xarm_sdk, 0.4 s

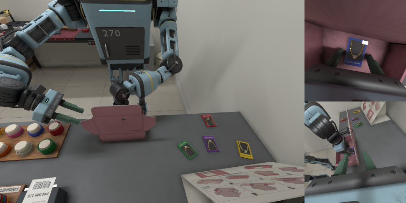R 580 -146 965, 2 81 -58, 100 -1 1, 44. L 517 2 781, 21 0 -98, -1 -100 0, 73. Base. Camera 941 86 1374, -71 9 -69, 10 99 3
right.set_servo_cartesian([579.6, -146.0, 964.8, 178.7, -54.2, 90.5])
right.set_gripper_position(337)
left.set_servo_cartesian([516.7, 2.2, 780.9, 179.9, -12.1, -0.6])
left.set_gripper_position(568)
base.move(0.0, 0.0, 0.0)

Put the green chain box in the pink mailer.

right.set_servo_cartesian([579.4, -146.2, 965.0, 178.6, -54.2, 90.5])
left.set_servo_cartesian([513.8, 27.5, 852.1, 179.9, -12.1, -0.7])
base.move(-0.1, 0.0, 0.0)
